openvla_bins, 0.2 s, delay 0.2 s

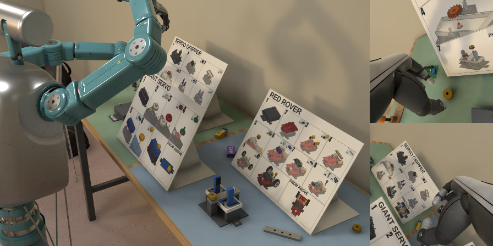R -94 -304 1618, 2 88 48, 63 -38 68, 19, tips 17 23 106, 17 71 107, 6 43 74. L -211 -170 2110, 2 88 47, -37 45 -82, 24, tips 15 -20 124, 15 -74 126, 6 -43 74. Base. Camera 928, -2 -88 -48

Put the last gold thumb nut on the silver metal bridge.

128 128 128 128 128 128 51 128 128 128 128 128 128 128 128 128 130 143 139 128 129 129 65 128 128 128 128 128 128 128 128 128 128 128 128
